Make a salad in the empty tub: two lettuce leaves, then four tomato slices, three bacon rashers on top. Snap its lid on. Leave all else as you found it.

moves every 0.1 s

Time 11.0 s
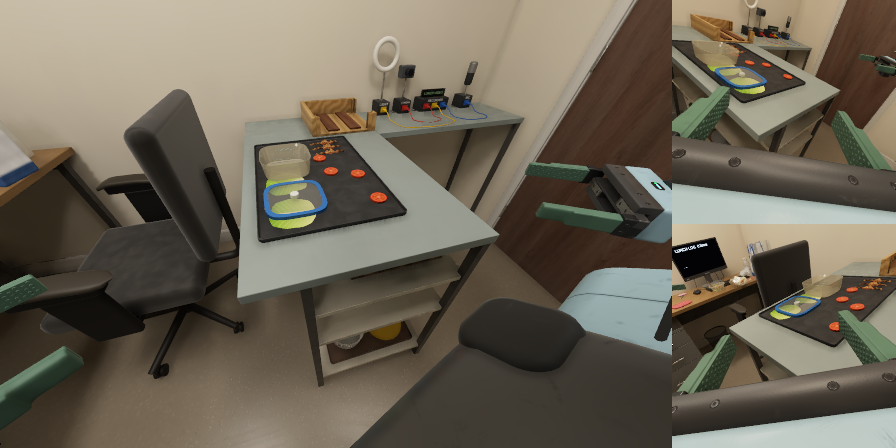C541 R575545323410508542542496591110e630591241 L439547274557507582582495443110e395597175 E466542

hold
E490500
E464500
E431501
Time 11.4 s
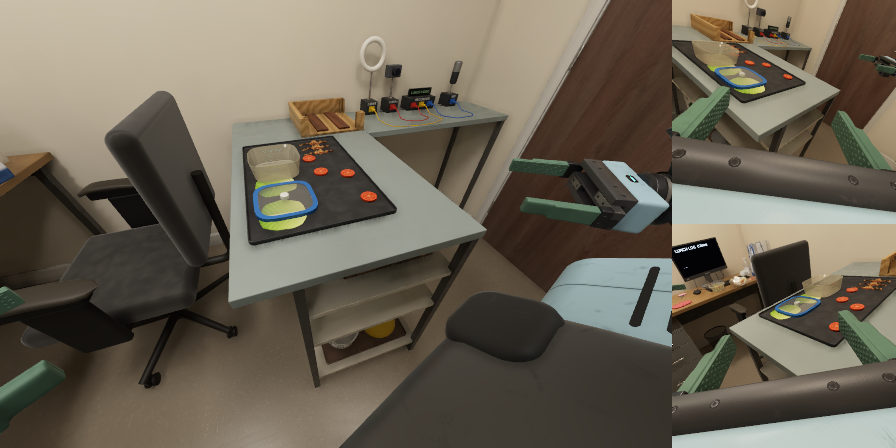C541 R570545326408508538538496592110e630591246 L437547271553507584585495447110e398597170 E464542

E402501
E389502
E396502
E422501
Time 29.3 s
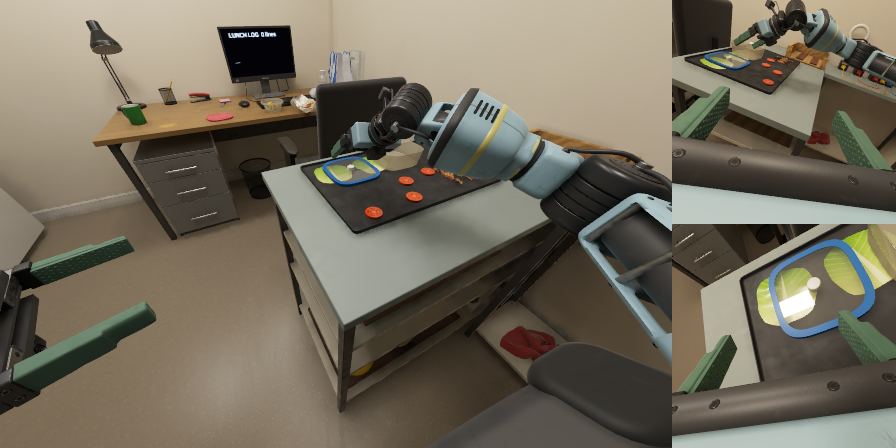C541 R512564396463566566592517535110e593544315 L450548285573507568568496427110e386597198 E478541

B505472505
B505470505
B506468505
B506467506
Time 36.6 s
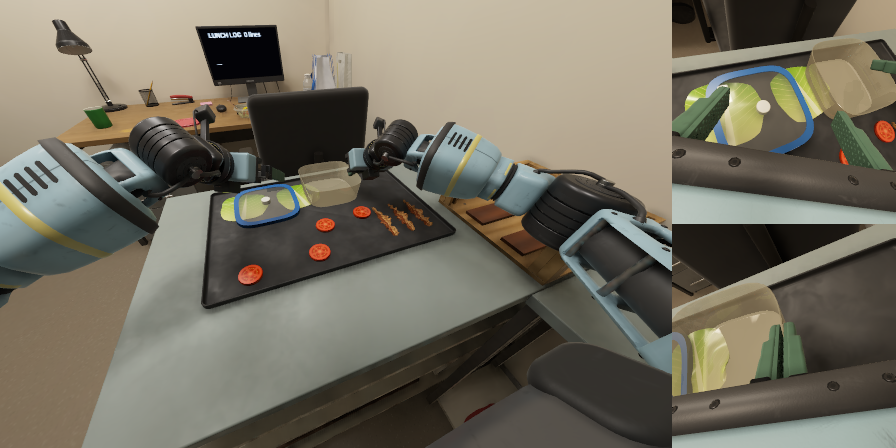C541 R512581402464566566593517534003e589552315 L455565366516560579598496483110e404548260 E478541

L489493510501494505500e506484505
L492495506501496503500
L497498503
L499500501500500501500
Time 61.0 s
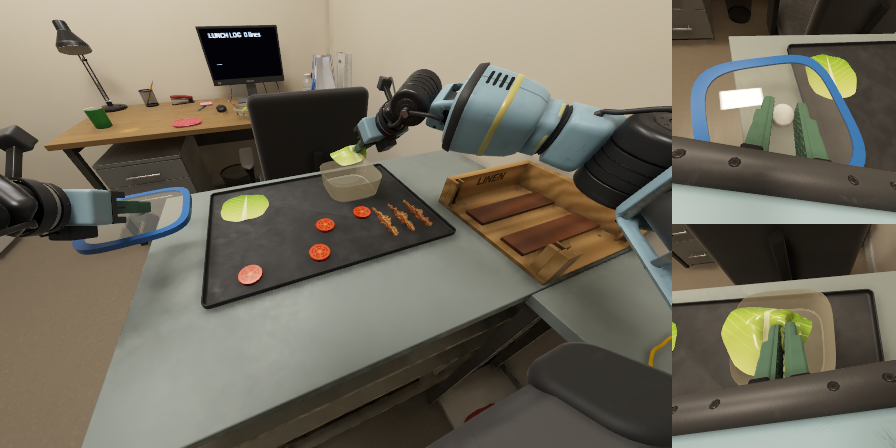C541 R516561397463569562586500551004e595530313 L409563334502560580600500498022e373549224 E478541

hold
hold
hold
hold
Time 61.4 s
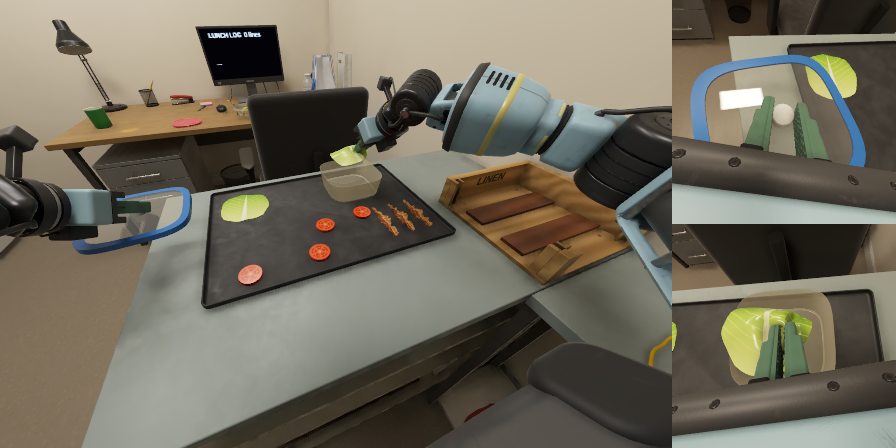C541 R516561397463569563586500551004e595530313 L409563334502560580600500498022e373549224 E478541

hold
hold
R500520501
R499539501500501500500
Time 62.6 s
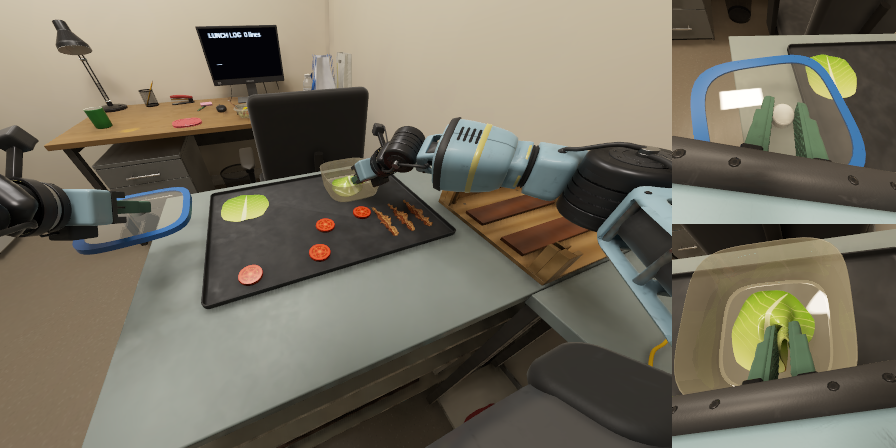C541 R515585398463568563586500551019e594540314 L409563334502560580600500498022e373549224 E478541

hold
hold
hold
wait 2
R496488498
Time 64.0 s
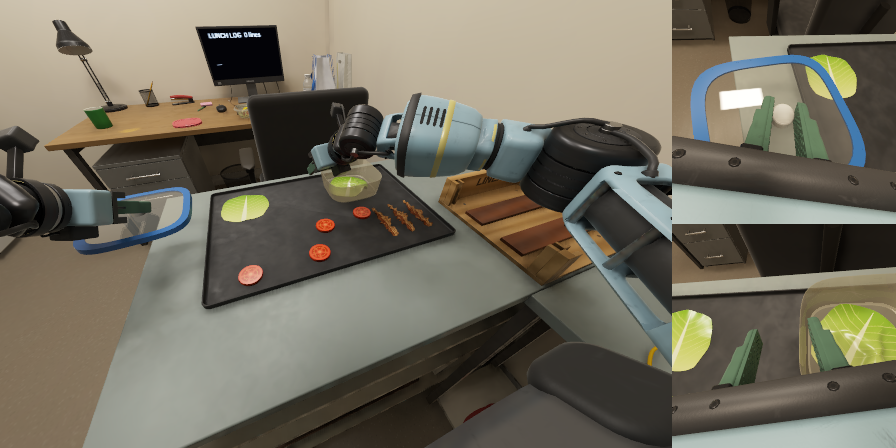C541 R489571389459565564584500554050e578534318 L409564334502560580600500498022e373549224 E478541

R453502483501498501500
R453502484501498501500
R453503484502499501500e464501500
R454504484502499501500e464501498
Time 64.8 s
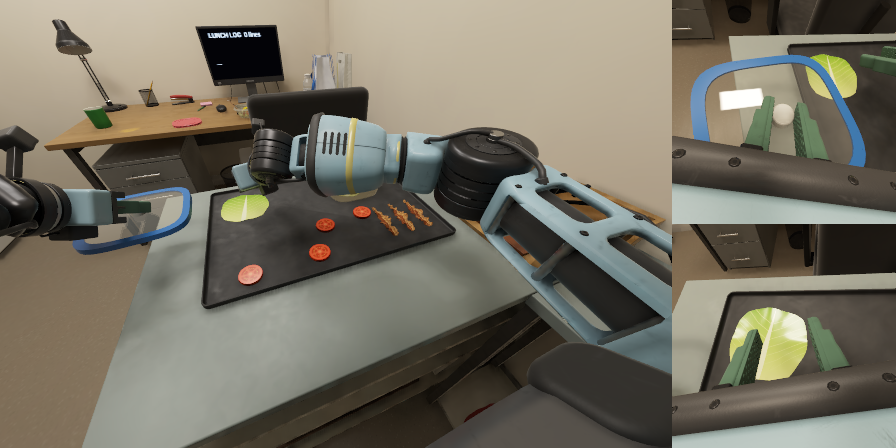C541 R447574374453560564581500559050e546536317 L409563334502560580600500498022e373549224 E478541

R476505491
R486502495 L500500500
hold
hold
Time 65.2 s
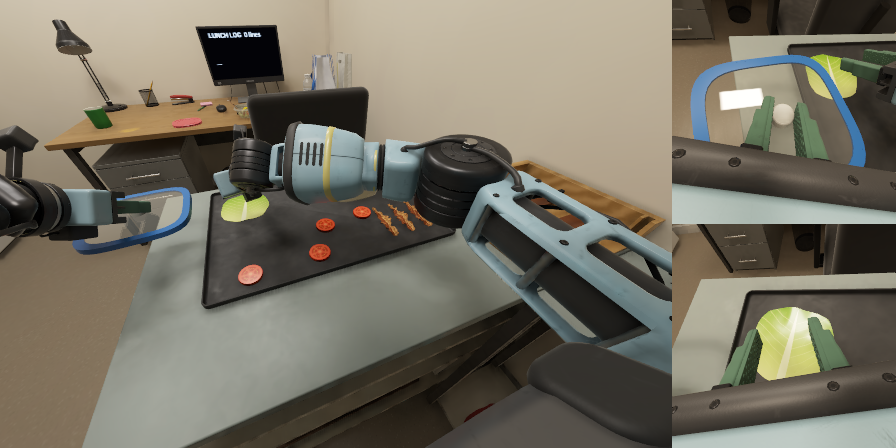C541 R440575371452559565580500559050e540538315 L409563334502560580600500498022e373549224 E478541

hold
R496514505
R492527509
R492531509
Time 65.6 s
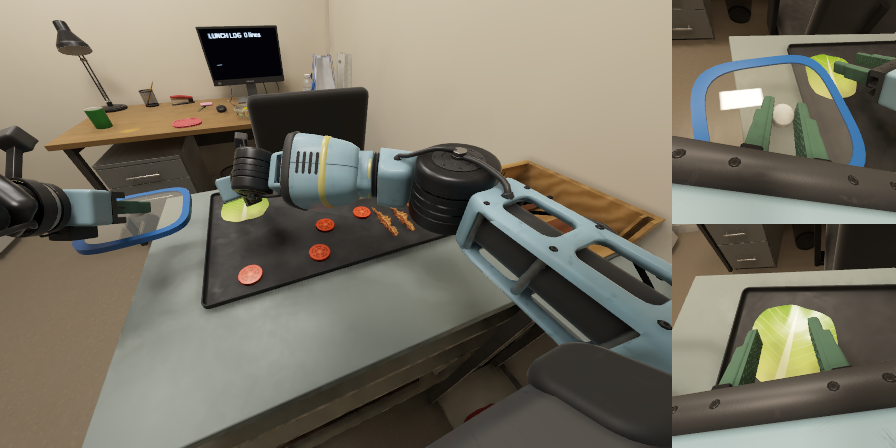C541 R438581373452559565580500560050e538542315 L409563334502560580600500498022e373549224 E478541

R495525508501499500500
R497519504
R499513501
R499507500
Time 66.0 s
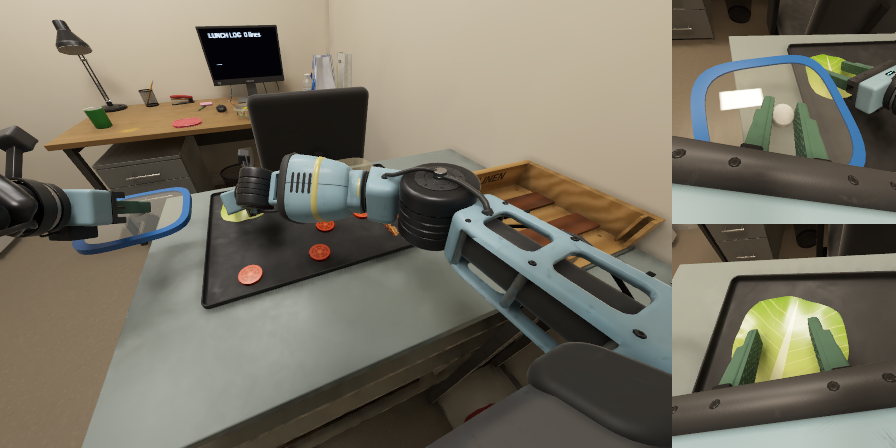C541 R436590375451559565580500560050e535547313 L409563334502560580600500498022e373549224 E478541

R500504500
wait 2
R500503500
R500504500
R500504500499500499490
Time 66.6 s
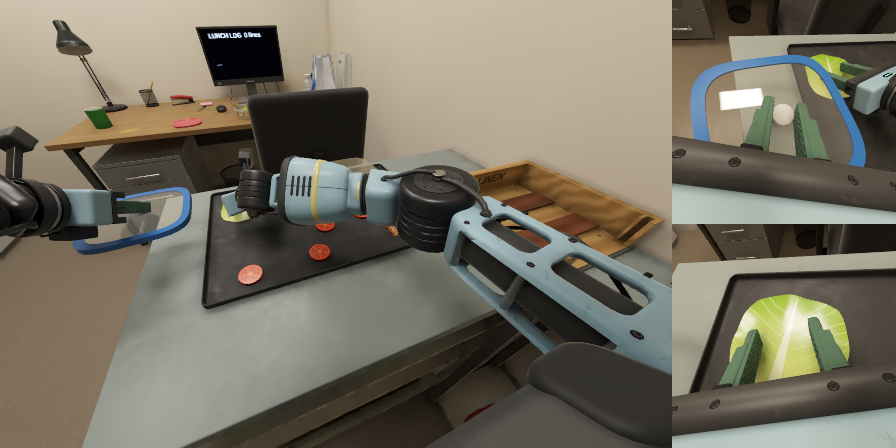C541 R436590376451558565580500560050e535547313 L409563334502560580600500498022e373549224 E478541

R500504500499500499490
R500504500499501500490
R501504501499501500490
R500504500499500499490
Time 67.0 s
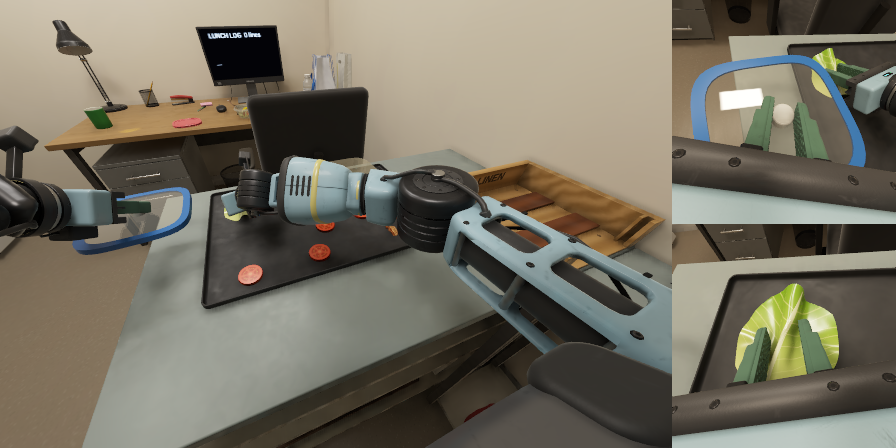C541 R436590376451558565580500560029e534547313 L409563334502560580600500498022e373549224 E478541

R500504500500500499490
R500504500500500500490
R501504500499500500490
R501504500499500499490
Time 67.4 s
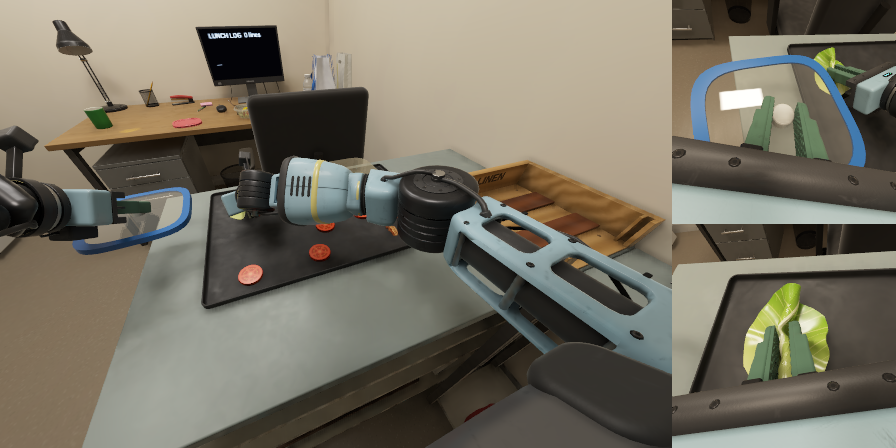C541 R436590376451558565580500560011e534548313 L409563334502560580600500498022e373549224 E478541

R500504500499500499494
hold
hold
hold
R500504500499500500497
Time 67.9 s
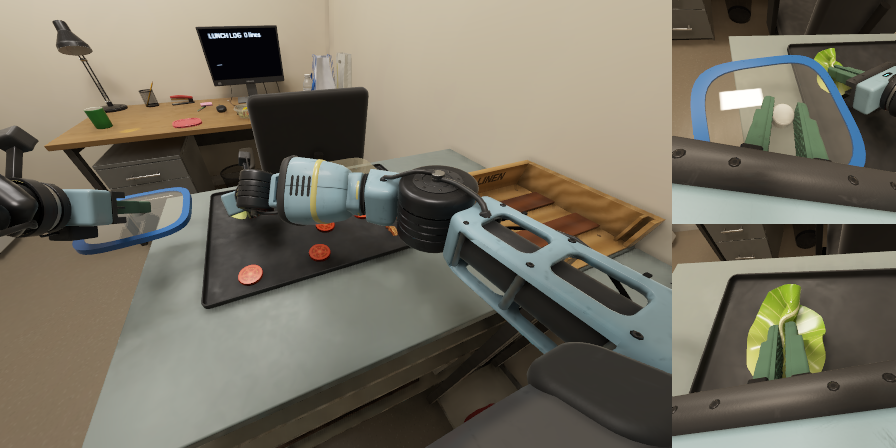C541 R436590376451558565580500560006e534547313 L409563334502560580600500498022e373549224 E478541

hold
hold
R500505500500500499503
hold
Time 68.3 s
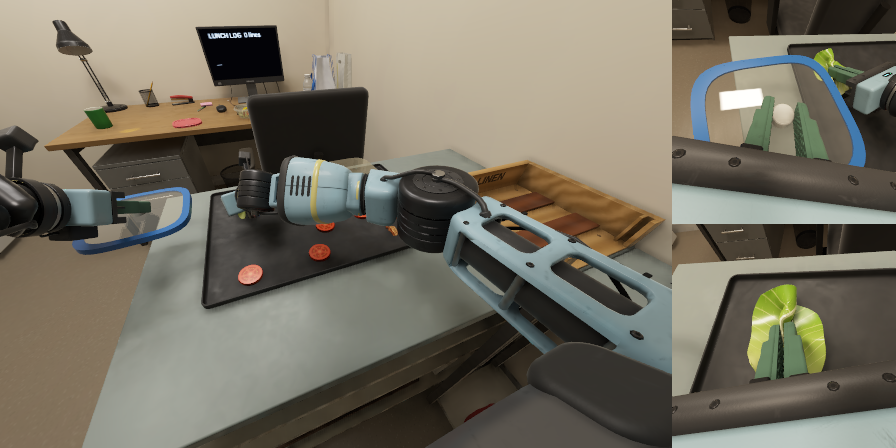C541 R436590376451558565580500560003e534548313 L409563334502560580600500498022e373549224 E478541

R500503500
R501490500498500499500
R503474501498501499500e501481502
R509458503498502499500e506472503
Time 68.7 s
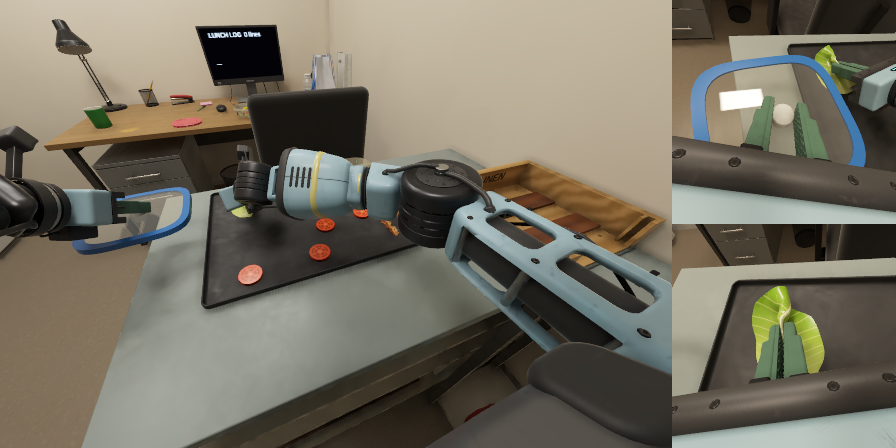C541 R437585376452559565580500559003e535544313 L409563334502560580600500498022e373549223 E478541

R516452505498502499500
R526456509498503499500
R535465513498503499500
R543476515498502499500
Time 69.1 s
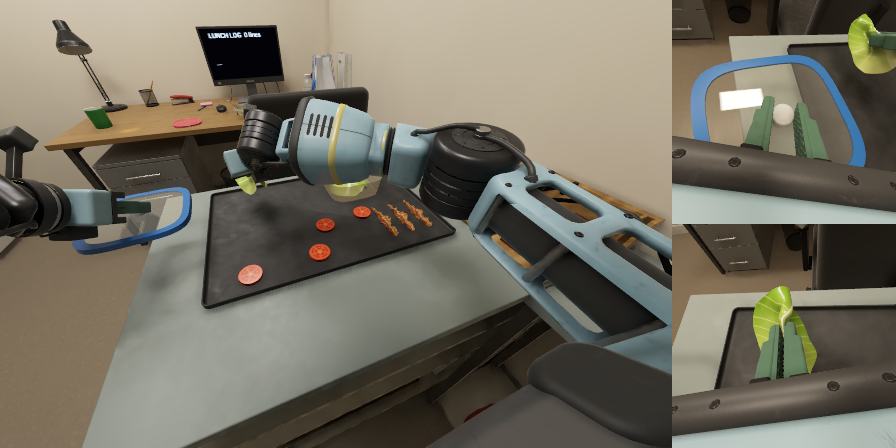C541 R447567379456562565583500556003e544533316 L409563334502560580600500498022e373549224 E478541

R548485516498502499500
R551494517498503499500
R551497517499503499500e541495503
R551500517499502499500
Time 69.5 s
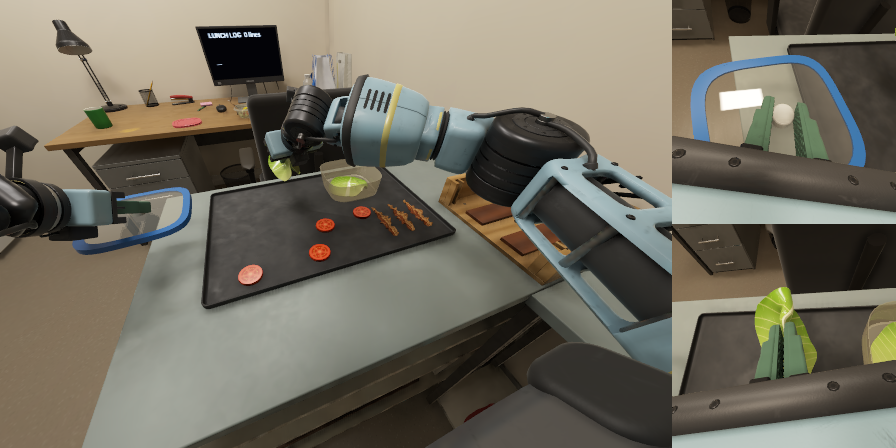C541 R469563387459564565585500553003e561531318 L409563334502560580600500498022e373549224 E478541

R551500517498502499500
R552501517498502499500
R551500517498503498500
R549501516498503498500
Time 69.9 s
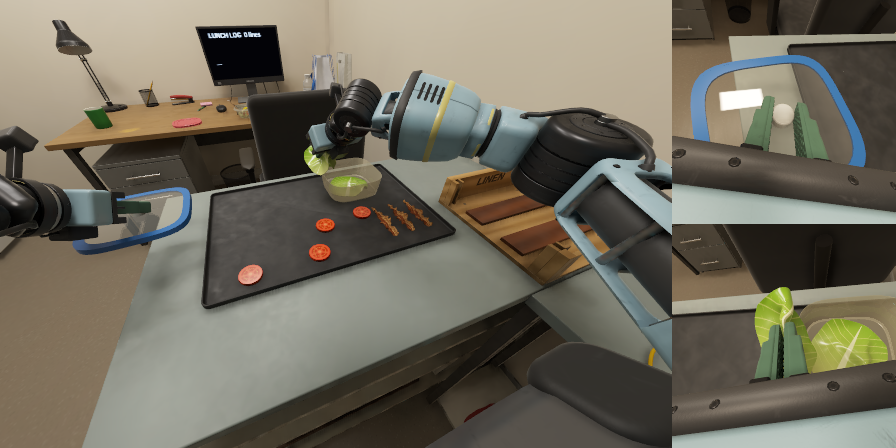C541 R489563393462566565586500551003e577532318 L409564334502560580600500498022e373549224 E478541

R546500515498502499500e527499495
R539500513498502499500e521497495
R529499510499502499500
R516500505
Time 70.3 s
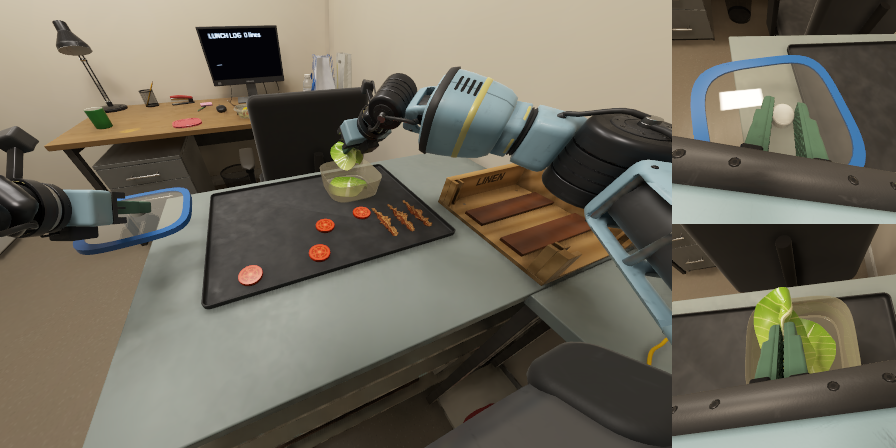C541 R508563400466568564588500547003e587532316 L409564334502560580600500498022e373549224 E478541

hold
hold
hold
hold
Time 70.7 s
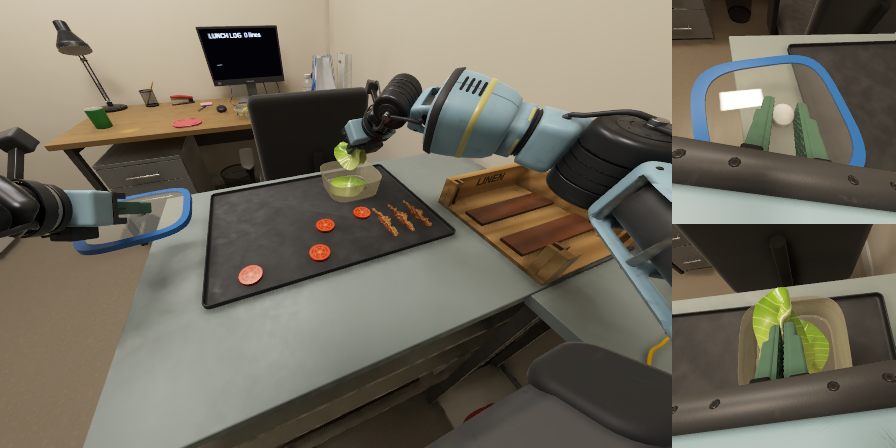C541 R510563400466569564588500547003e588532316 L409564334502560580600500498022e373549224 E478541

hold
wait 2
R500518500
R500537500500501500500
R501545500
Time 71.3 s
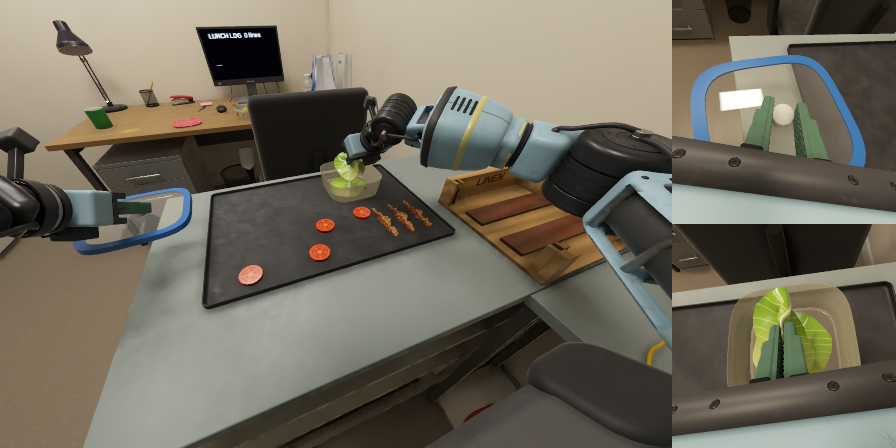C541 R510573400467569564589499546003e588535316 L409564334502560580600500498022e373549224 E478541

R500540500
R500530500500500501500
R500520500
R501510500
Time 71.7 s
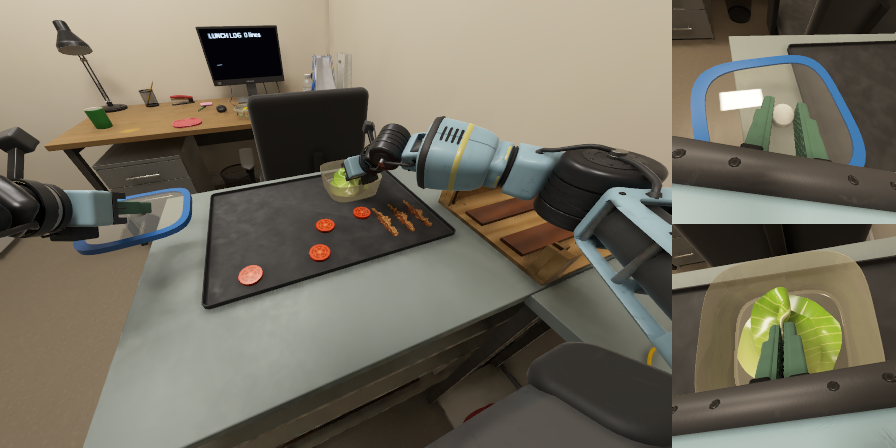C541 R510585400466568565589500546003e588542316 L409564334502560580600500498022e373549224 E478541

R500505500500500500539
R500502500
hold
hold
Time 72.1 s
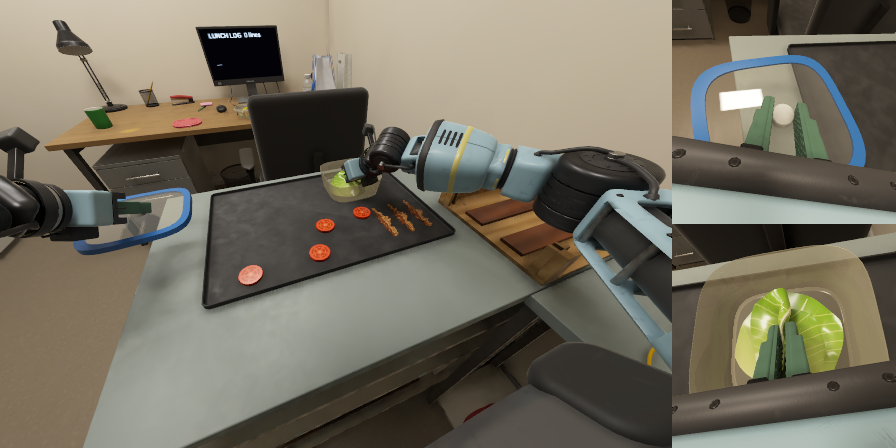C541 R510586400466568565589500546013e588542316 L409564334502560580600500498022e373549224 E478541

hold
hold
hold
hold
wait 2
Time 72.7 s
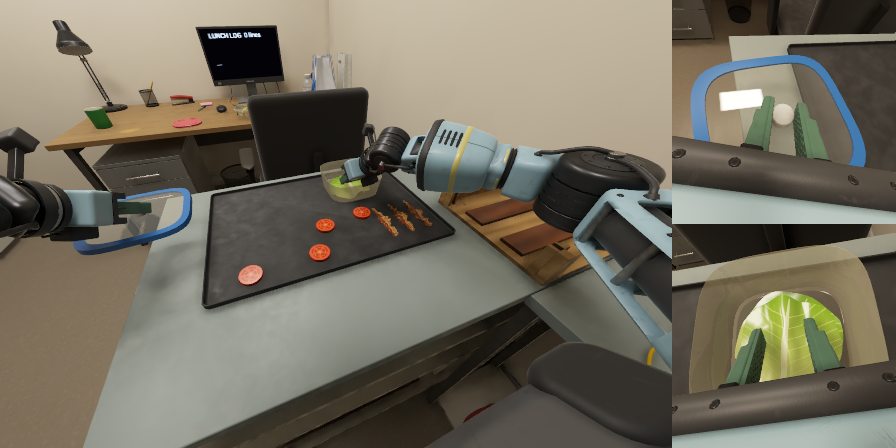C541 R510586400466568565589500546042e588542316 L409564334502560580600500498022e373549224 E478541

R499486497500501500516e502490499
R497473492
R493468479501501500500
R489472466
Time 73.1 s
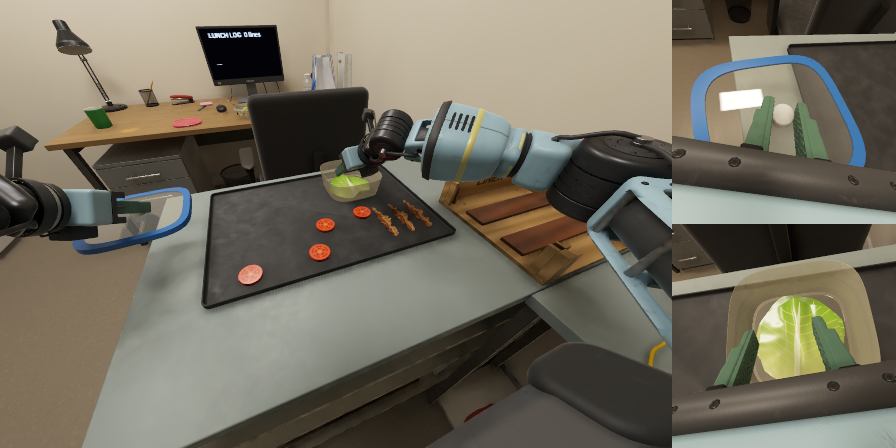C541 R508575394467568566589500545058e590537316 L409563334502560580600500498022e373549224 E478541

R486482456501501500500
R485492451
R484501449500501501500e505497498
R484504450500501501500e498495500
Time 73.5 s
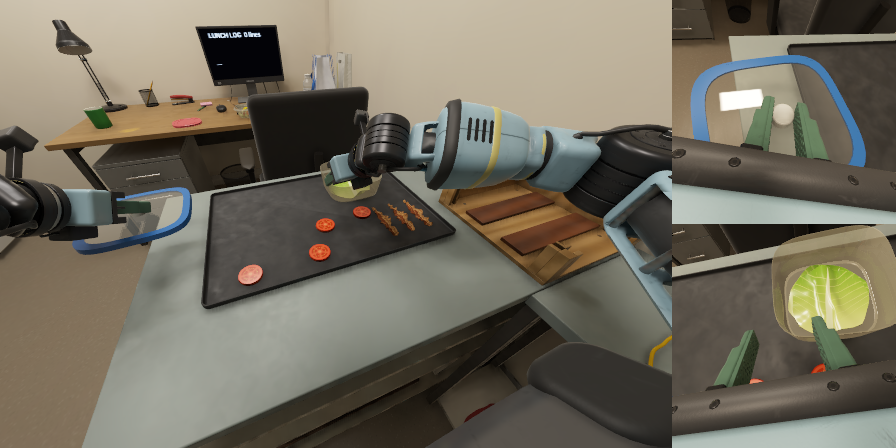C541 R501571372467566567590500544058e594534314 L409563334502560580600500498022e373549224 E478541

R484507452501501500500
R485508455501501500500
R488509464500501500500
R491508474500501500500
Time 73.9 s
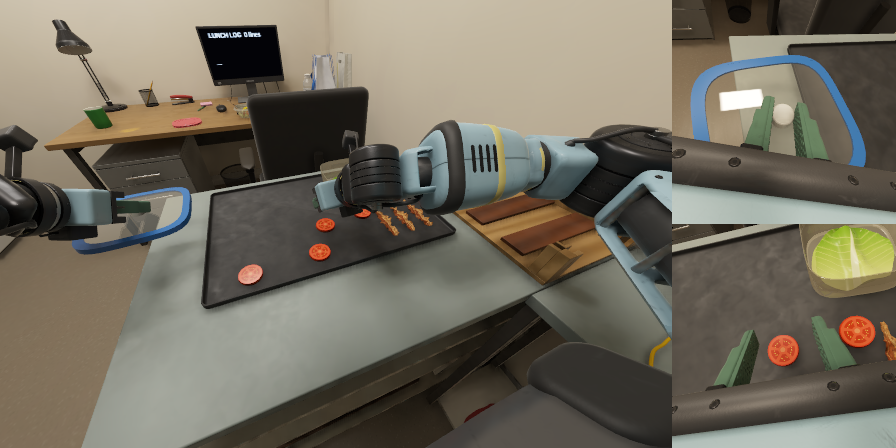C541 R496574356468566568591500542058e591535315 L409563334502560580600500498022e373549224 E478541

R495504486
R498501495
hold
hold
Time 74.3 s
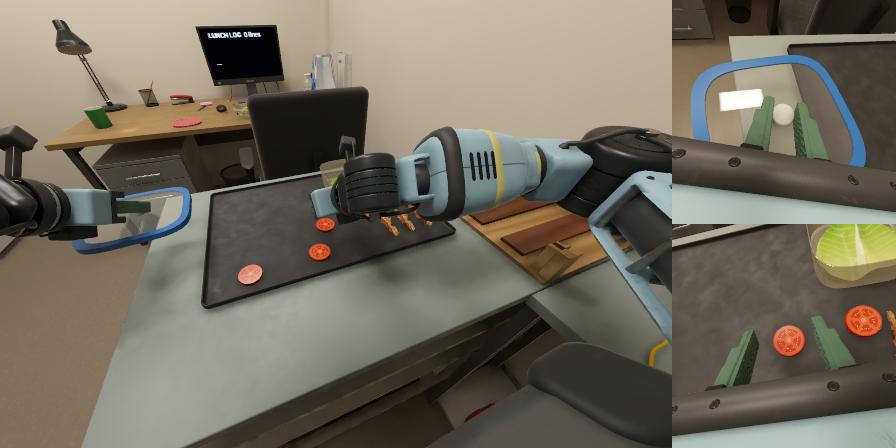C541 R495575352468565569591500542058e589535316 L409563334502560580600500498022e373549224 E478541

R497515505
R495528509e493513503
R495532508e495513502
R496526506e494511502
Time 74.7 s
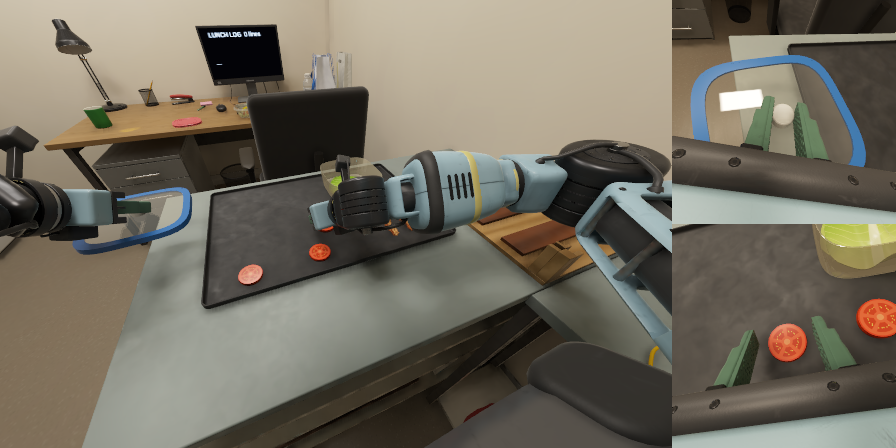C541 R493585355469566568591500542058e587540316 L409564334502560580600500498022e373549223 E478541

R498518503500499500500
R500514501
R500506501
R500504500
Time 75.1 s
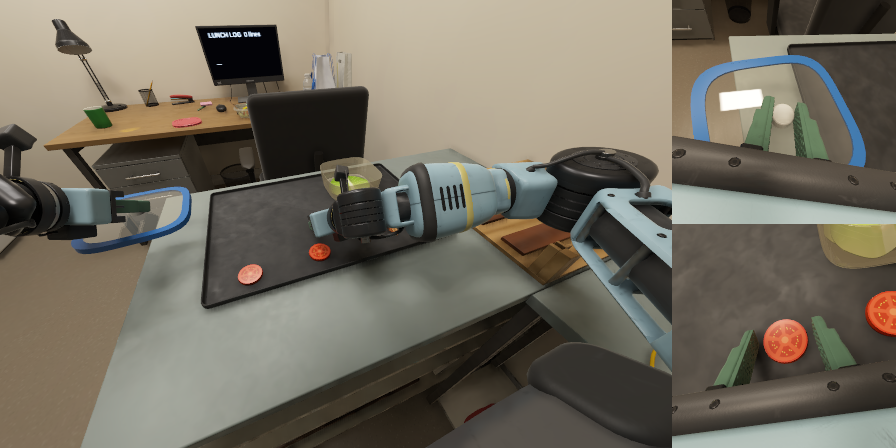C541 R493590356468565568590500543058e587542317 L409563334502560580600500498022e373549224 E478541

hold
hold
R500503500499500500483
hold
hold
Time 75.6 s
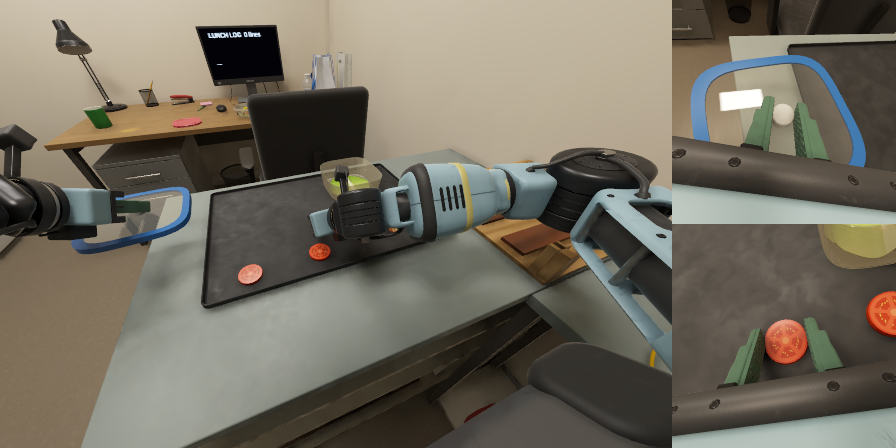C541 R493590356467565568590500543042e587542317 L409563334502560580600500498022e373549224 E478541

hold
R501503500499500499497
hold
hold
R501487501499501499500
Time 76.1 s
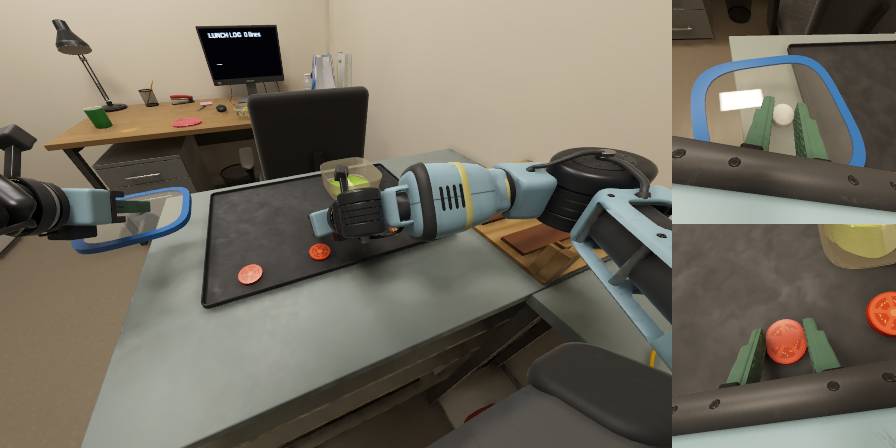C541 R493590356468566568590500543041e587542317 L409563334502560580600500498022e373549224 E478541

R502472503498501499500
R501476503
R501491502
hold
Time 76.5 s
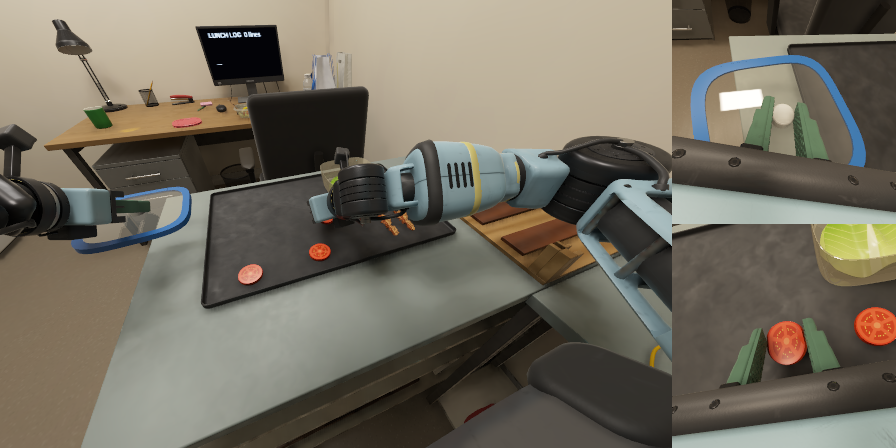C541 R493582357469567567591500542040e587538317 L409563334502560580600500498022e373549224 E478541

hold
hold
R505482509499501500500
R512466521497501499500
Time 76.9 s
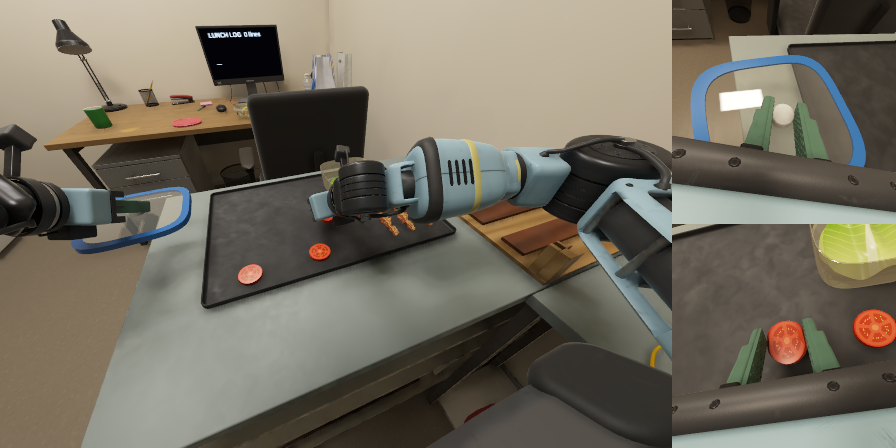C541 R494579358469568567591500542040e588537316 L409563334502560580600500498022e373549224 E478541

R519469533497501499500
R524483542497501499500e510491496
R527493547497501499500
R528498548497501499500
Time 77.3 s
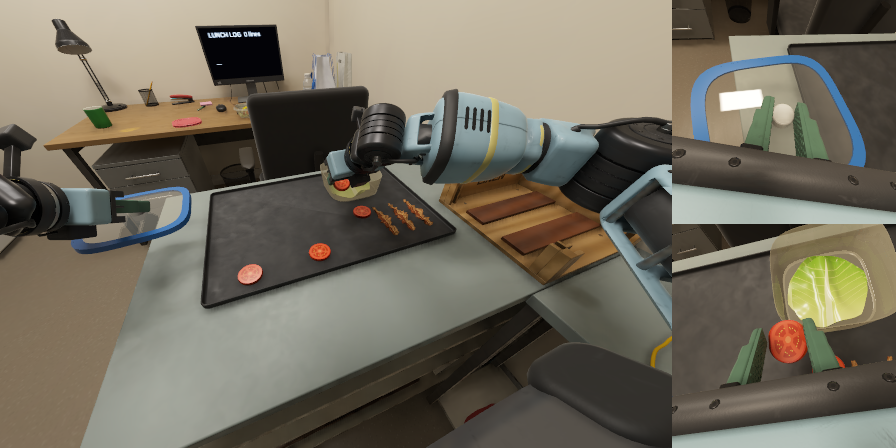C541 R504570376472571564592500540040e592533315 L409563334502560580600500498022e373549224 E478541

R526500546497502499500
R524500543497502499500
R520500535498501498500
R515500526499501499500
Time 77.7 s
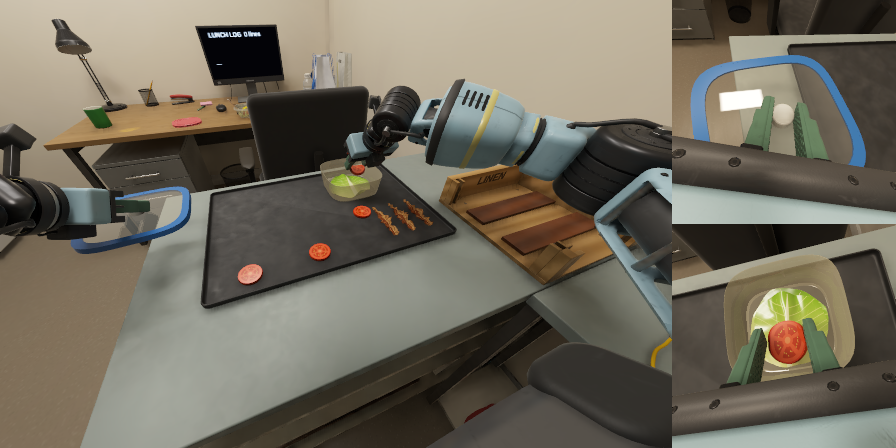C541 R514570394475575561592500538040e590534315 L409563334502560580600500498022e373549224 E478541

R508500514
R502500504500500500500
hold
hold
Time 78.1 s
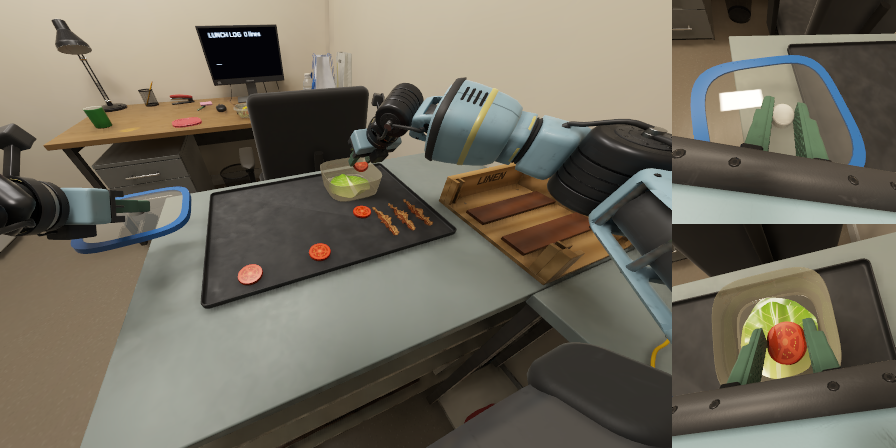C541 R516570398475575561593500538040e589534316 L409563334502560580600500498022e373549224 E478541

hold
hold
R500514500e501503500
R501527500e499507502
R501531500500501499500
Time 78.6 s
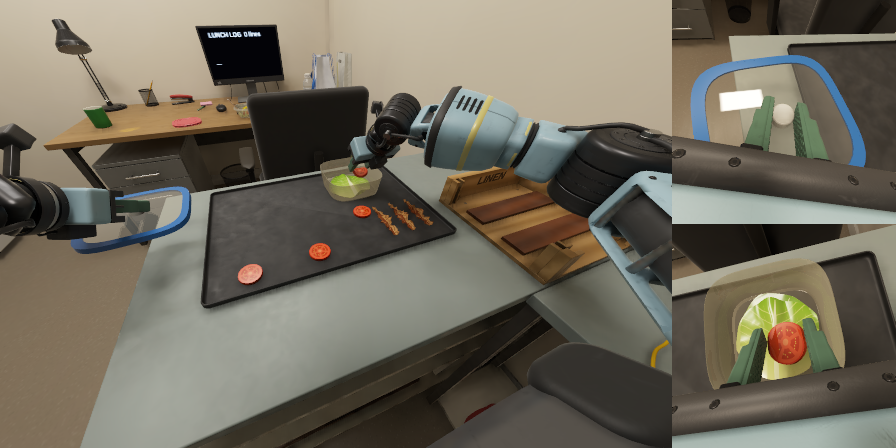C541 R516576398475575561593500538040e590536316 L409563334502560580600500498022e373549224 E478541

R500527500
R500519500
R500510500500500500514
hold
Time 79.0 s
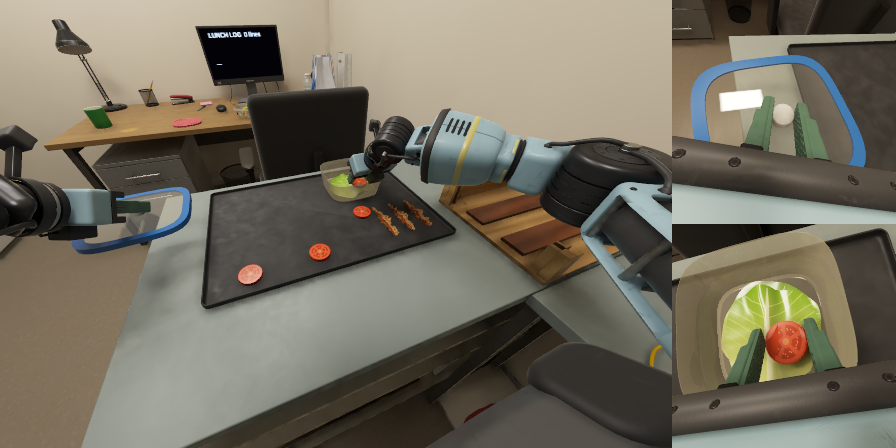C541 R516585398476575561593500537050e589540316 L409563334502560580600500498022e373549224 E478541

hold
R500500500
hold
hold
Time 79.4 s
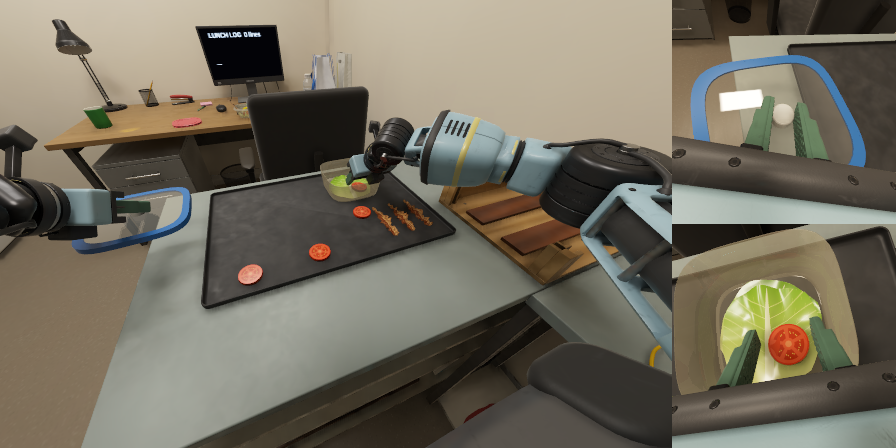C541 R516585398476575561593500537054e589540316 L409563334502560580600500498022e373549224 E478541

hold
hold
R500488498500495501500
R500475495501489502504
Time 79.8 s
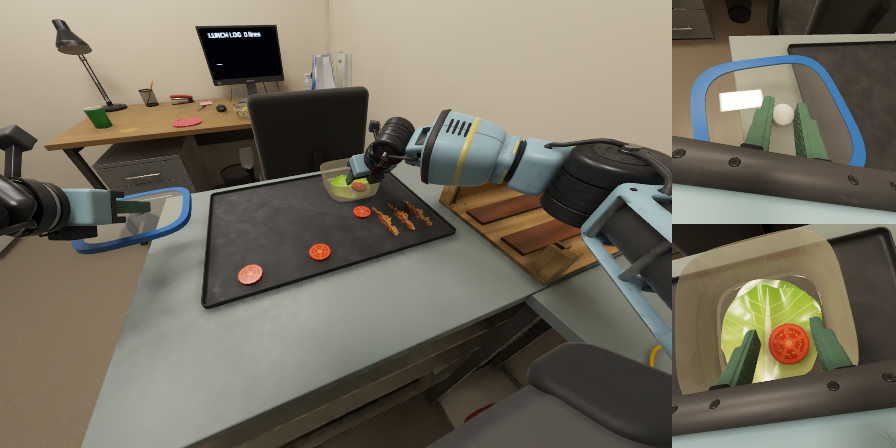C541 R516583397474575560592500540054e590539316 L409563334502560580600500498022e373549223 E478541

R502467485503485503500
R504468473503483503500
R505480463503482503500
R506494456503482503500e539501480
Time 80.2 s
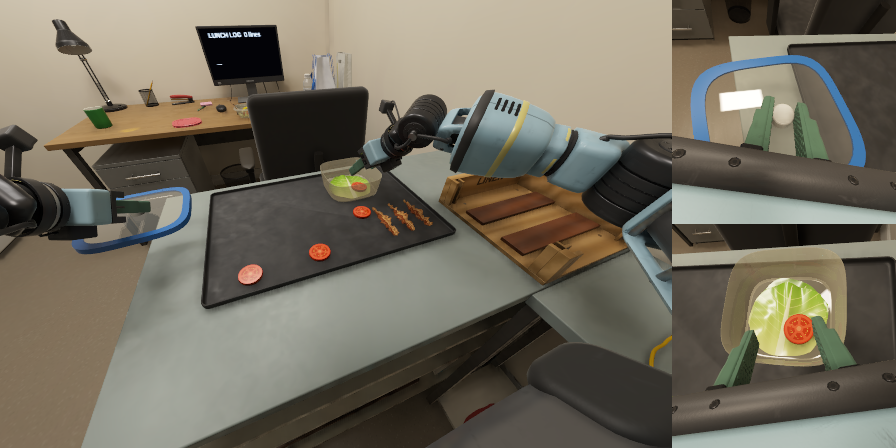C541 R517571389459572556581501558058e603537310 L409563334502560580600500498022e373549224 E478541

R506504455503482503500
R505507458503482503500
R504510465503484503500
R503509474502487502500
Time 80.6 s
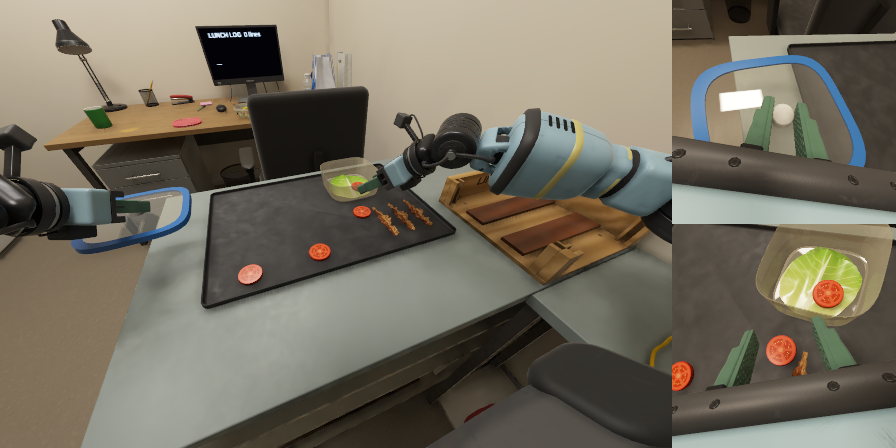C541 R520573369441566546561500579058e617540302 L409563334502560580600500498022e373549224 E478541

R502506486501492501500
hold
hold
hold
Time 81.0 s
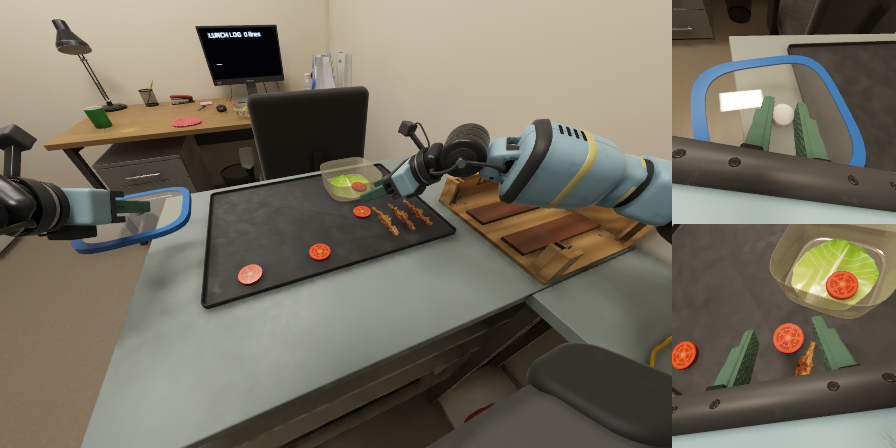C541 R520575365437565542556500583058e619541300 L409563334502560580600500498022e373549224 E478541

hold
hold
R499501500
hold
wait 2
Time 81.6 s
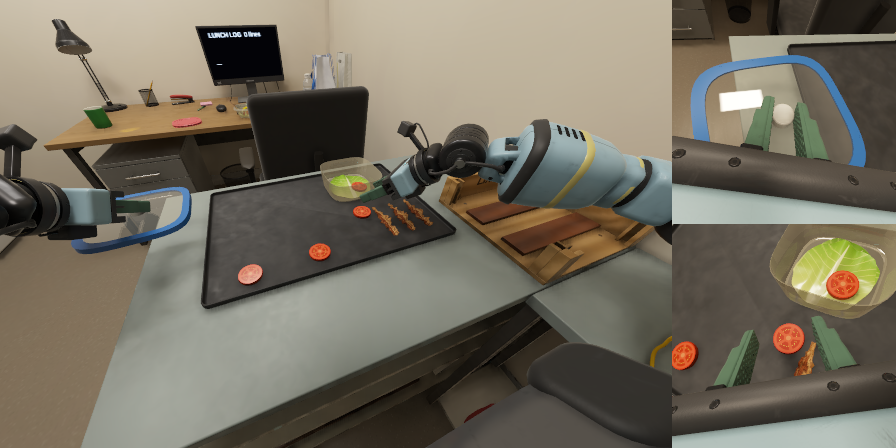C541 R520575366437565542556500583058e619541300 L409563334502560580600500498022e373549224 E478541

R495514502
R490527505
R490531506
R493526505500500500500e492505506
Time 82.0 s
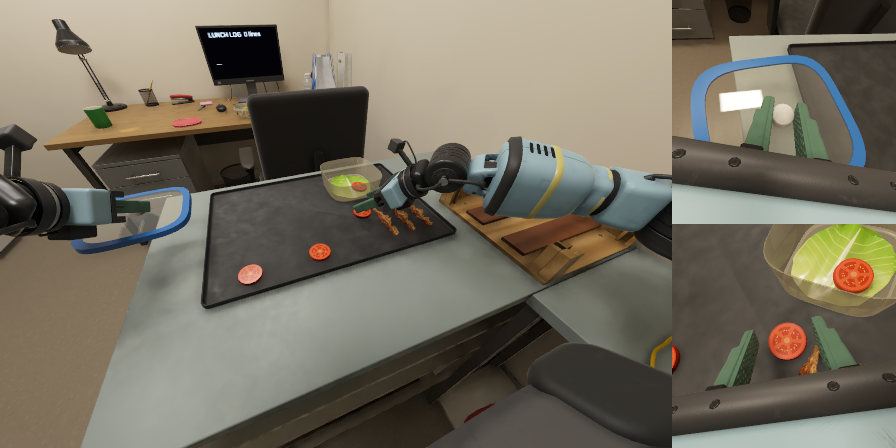C541 R517585367437566542556500583058e616544302 L409563334502560580600500498022e373549223 E478541

R496519502
R498512501
R499507500
R500504500
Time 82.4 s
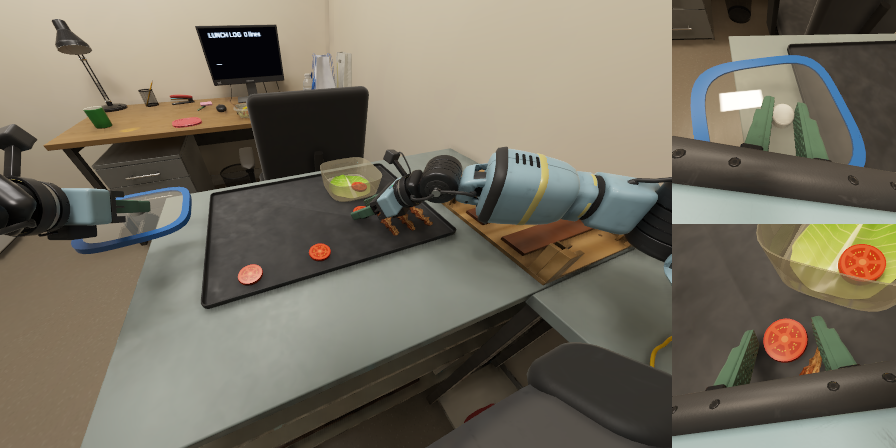C541 R516590368437566542556500583058e615545303 L409563334502560580600500498022e373549224 E478541

hold
hold
R500501500500500500483
hold
hold
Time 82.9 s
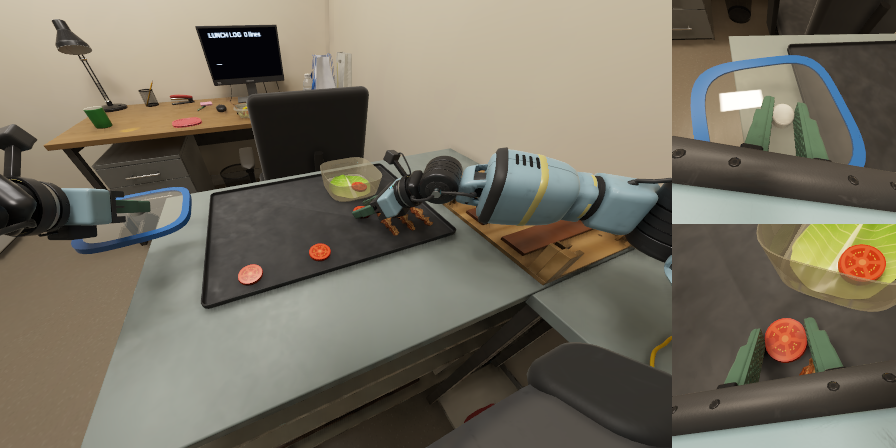C541 R516590368437565542556500583043e615545303 L409563334502560580600500498022e373549224 E478541

hold
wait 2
R501487498498502498500
R501471497497505497500
R500457502497506497500
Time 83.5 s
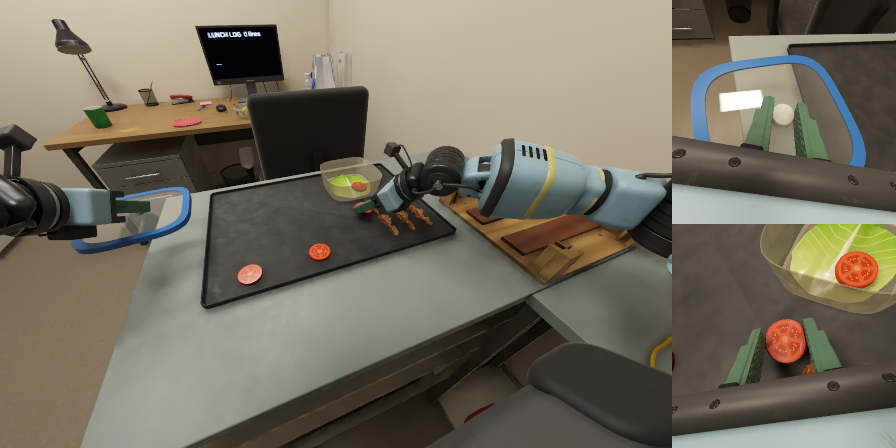C541 R516586367439567542557500582042e615543303 L409563334502560580600500498022e373549223 E478541

R499454510497507497497
R497463527497508497496e479481513
R495477542497508496500
R494490547497507496500
